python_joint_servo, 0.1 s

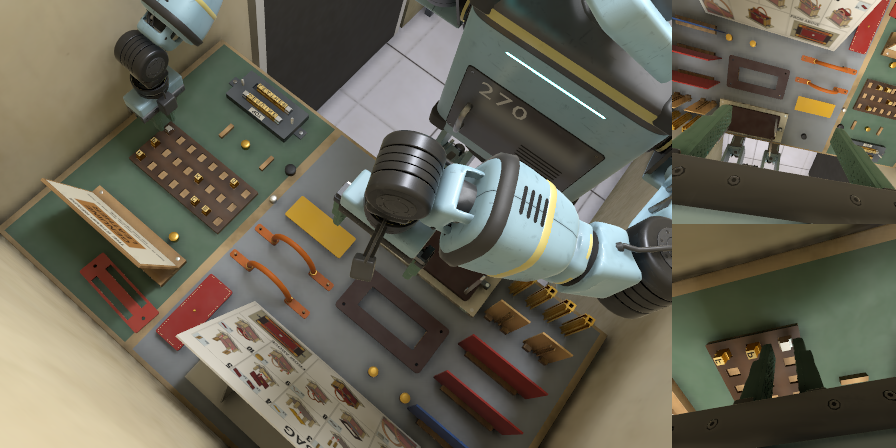R joints 71 75 -83 73 90 -67 89, 399 -606 51, 1 1 -100, -100 2 -1, 22. L joints 117 -2 -82 65 -78 104 -110, 459 -60 399, 0 0 -100, 0 -100 0, 110. Torso joints 507. Base. Camera 729 6 1115, -33 -16 -93, -62 78 9
right.servo_j([1.239, 1.317, -1.450, 1.281, 1.568, -1.164, 1.547])
right.gripper.move(0.022)
left.servo_j([2.039, -0.040, -1.423, 1.138, -1.359, 1.810, -1.915])
left.gripper.move(0.110)
torso.move(0.507)
base.move(0.000, 0.000, 0.000)

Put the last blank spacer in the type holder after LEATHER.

right.servo_j([1.230, 1.312, -1.451, 1.273, 1.566, -1.151, 1.544])
